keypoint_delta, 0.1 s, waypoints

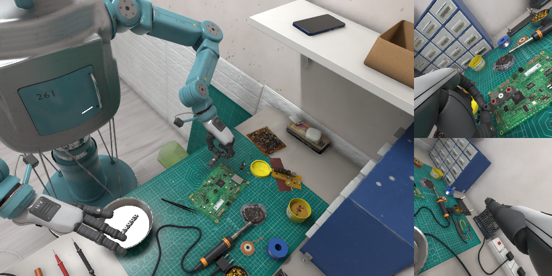R -199 587 232, 25 97 -8, 92 -26 -29, 30, tips 55 104 74, 27 145 95, 5 153 102. L 111 704 568, 10 99 -8, -85 13 51, 2, tips 18 -34 106, 20 -57 109, 7 -44 63. Camera 1500, 7 74 67, 100 -9 0

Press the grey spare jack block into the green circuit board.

R501500500503500499495502503t500500500i500500500m500500500 L514504440495500506485503508t500494497i501508496m500500500
